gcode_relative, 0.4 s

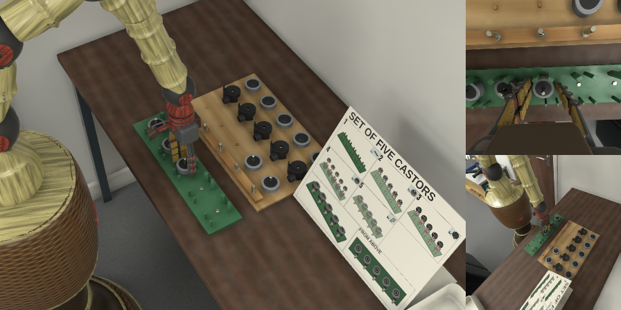R 456 112 36, 0 0 -100, 31 -95 0, 58. Base. Camera 314 -1071 1491, 14 62 -77, 97 -23 -1

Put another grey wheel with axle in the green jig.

G91 G1 X1.1 Y0.2 Z17.6 A0.0 B0.0 C0.0 S63.8
